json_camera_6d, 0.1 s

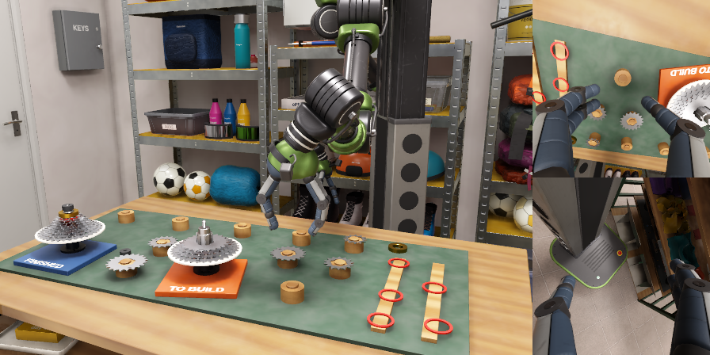R 228 72 1774, 10 93 -34, -59 -22 -77, 126, tips 0 -75 146, 12 74 147, -12 74 147. L 49 83 855, 2 97 25, -96 -5 28, 57, tips 0 37 145, 12 -37 147, -12 -37 147. Base. Camera 1352, -2 -97 -24
{"right": {"position": [0.228, 0.072, 1.774], "rotation": [0.801, -0.277, -0.531, -0.591, -0.223, -0.775], "gripper": 0.126, "thumb": [0.000, -0.075, 0.146], "index": [0.012, 0.074, 0.147], "middle": [-0.012, 0.074, 0.147]}, "left": {"position": [0.049, 0.083, 0.855], "rotation": [-0.286, 0.245, -0.926, -0.958, -0.049, 0.283], "gripper": 0.057, "thumb": [0.000, 0.037, 0.145], "index": [0.012, -0.037, 0.147], "middle": [-0.012, -0.037, 0.147]}, "base": [0.000, 0.000, 0.000]}

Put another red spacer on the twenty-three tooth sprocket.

{"right": {"position": [0.228, 0.072, 1.774], "rotation": [0.801, -0.277, -0.531, -0.591, -0.223, -0.775], "gripper": 0.126, "thumb": [0.000, -0.075, 0.146], "index": [0.012, 0.074, 0.147], "middle": [-0.012, 0.074, 0.147]}, "left": {"position": [0.102, 0.098, 0.824], "rotation": [-0.227, 0.241, -0.944, -0.973, -0.031, 0.227], "gripper": 0.052, "thumb": [0.000, 0.032, 0.144], "index": [0.012, -0.033, 0.146], "middle": [-0.012, -0.033, 0.146]}, "base": [0.000, 0.000, 0.000]}
